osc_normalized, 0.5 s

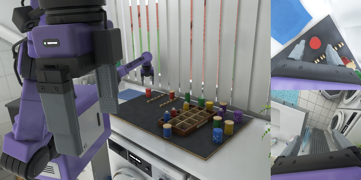R 403 -409 494, 0 0 -100, 0 100 0, 94. L 107 880 123, -7 25 -97, 97 24 0, 64. Base. Camera 546 -631 622, -32 89 -33, 95 31 -7

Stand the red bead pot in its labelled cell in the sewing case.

[0.000, 0.000, 0.000, 0.000, 0.000, 0.000, -1.00, 0.001, 0.003, -0.282, 0.000, 0.000, 0.000, -0.36, 0.000, 0.000, 0.000]
